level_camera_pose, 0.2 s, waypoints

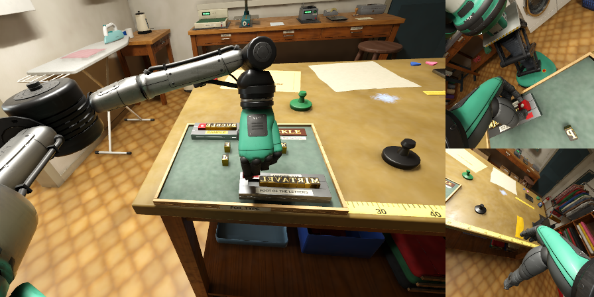R 528 56 41, 0 100 0, 43 0 90, 96, tips 15 -12 123, 21 106 124, 4 106 125, -13 107 122, -28 104 102. L 34 321 324, 1 97 23, 3 -23 97, 7, tips 15 -30 124, 16 -61 125, 7 -45 63, -10 -42 56, -22 -42 51. Base. Head 26 31. Camera 398, -4 63 78, 100 7 0
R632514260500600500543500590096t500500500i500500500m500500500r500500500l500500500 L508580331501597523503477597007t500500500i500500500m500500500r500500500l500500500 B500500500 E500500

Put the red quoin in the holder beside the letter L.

L510581331503597524510476596000t502483495i502516494l501500500
